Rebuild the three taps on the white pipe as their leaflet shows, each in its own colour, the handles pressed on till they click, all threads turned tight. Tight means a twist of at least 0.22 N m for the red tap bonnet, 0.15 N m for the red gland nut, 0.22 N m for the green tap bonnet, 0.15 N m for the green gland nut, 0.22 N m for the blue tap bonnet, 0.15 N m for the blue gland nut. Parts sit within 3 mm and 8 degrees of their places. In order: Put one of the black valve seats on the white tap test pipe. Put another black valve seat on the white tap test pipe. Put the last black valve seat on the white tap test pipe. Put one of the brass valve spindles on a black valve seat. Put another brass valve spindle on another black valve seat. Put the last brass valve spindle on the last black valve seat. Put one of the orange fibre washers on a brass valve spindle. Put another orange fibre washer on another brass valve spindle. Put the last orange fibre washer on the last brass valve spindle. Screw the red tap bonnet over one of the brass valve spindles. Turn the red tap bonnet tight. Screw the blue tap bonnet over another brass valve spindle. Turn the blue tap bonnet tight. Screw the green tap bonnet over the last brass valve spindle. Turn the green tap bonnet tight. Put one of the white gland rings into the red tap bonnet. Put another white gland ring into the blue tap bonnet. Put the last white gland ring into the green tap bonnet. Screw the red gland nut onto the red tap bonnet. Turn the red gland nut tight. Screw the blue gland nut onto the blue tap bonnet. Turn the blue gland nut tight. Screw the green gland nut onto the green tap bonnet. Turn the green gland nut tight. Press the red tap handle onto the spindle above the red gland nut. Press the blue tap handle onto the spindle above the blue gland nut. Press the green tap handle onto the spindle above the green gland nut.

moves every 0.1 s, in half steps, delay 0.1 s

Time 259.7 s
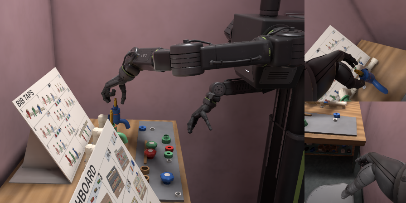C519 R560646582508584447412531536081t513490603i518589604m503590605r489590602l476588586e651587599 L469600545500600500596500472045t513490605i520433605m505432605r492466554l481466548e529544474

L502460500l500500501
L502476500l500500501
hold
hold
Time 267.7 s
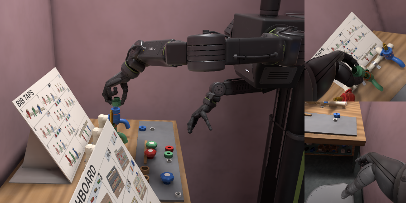C519 R560646582508584447412531536081t513490603i518589604m503590605r489590602l476588586e651587599 L472591514501600501598500483027t512481604i521442605m505441605r491464547l482465543e536534447

Lt503481495i498511497m500508497r500500499l500500499
hold
hold
L502512500
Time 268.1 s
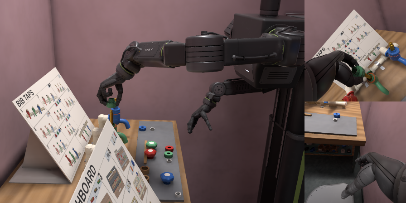C519 R560646582508584447412531536081t513490603i518589604m503590605r489590602l476588586e651587599 L469592513500600500599500483027t512482604i521442605m506441605r491464547l482465543e536535448

L500526500
L500544500
L500552500
L502558500e497528507
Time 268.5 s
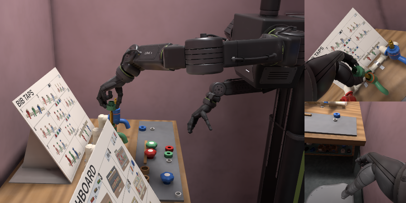C519 R560646582508584447412531536081t513490603i518589604m503590605r489590602l476588586e651587599 L469595513500600500599500483027t512482604i521442605m506441605r491464547l482465542e536537449

L502556500e498524509
L504548499
L504538499
L502528502
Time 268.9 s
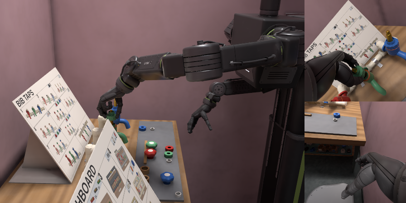C519 R560646582508584447412531536081t513490603i518589604m503590605r489590602l476588586e651586599 L469604513500600500599500483027t512482604i521442605m506442605r491464547l482465542e535541450

L502520502
hold
L502504500
Lt504479494i498511497
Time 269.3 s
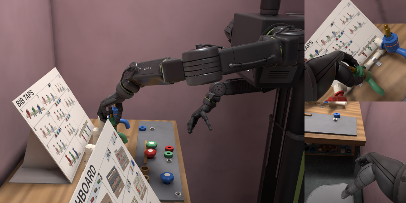C519 R560646582508584447412531536081t513490603i518589604m503590605r489590602l476588586e651586599 L469608513500600500599500483027t512482604i521442605m506442605r491464547l482465542e535543451

Lt503480495
Lt504479494
Lt504476493i498512497m499509497
L502502502500524500500t504471489i497515495m499512495
L504502501500570498500t504470489i497516495
L504502501500606498500e507484482
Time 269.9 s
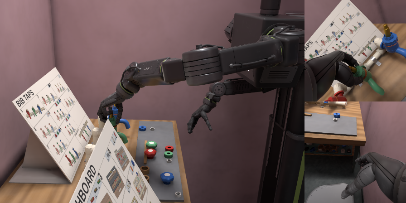C519 R560646582508584447412531536081t513490603i518589604m503590605r489590602l476588586e651586599 L469608513500600500598500481027t513481604i520442605m505442605r491464547l482465542e535543450

L502502500502620500500m500513495
L500500500502620502500
L500500500502624502500
L500500500502632502500
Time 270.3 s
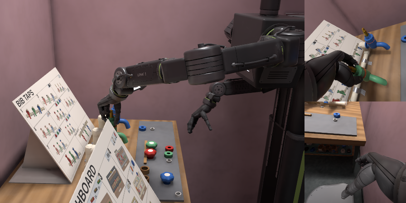C519 R560646582508584447412531536081t513490603i518589604m503590605r489590602l476588586e651586599 L469608513502600498570498429027t513480604i520440605m504441604r491464547l482465542e536543448

L502502500504634501500
L502502500506632499500t501472490i498518495e461526630
L504500501506612499500
L504500501504574499500
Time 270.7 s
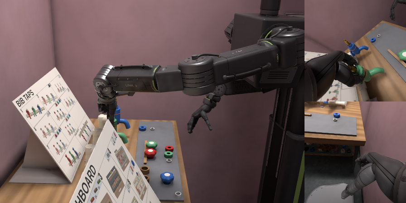C519 R560646582508584447412531536081t513490603i518589604m503590605r489590602l476588586e651587598 L469609513500600498505498400027t515480604i519440605m504441604r491464547l482465542e533551460

Lt500484496i499510498m501507498
Lt500498500i500501500m500501500
L504502499500486500500t501501500i500499500m500499500
L502502498498448500500t501501500i500498500m500498500
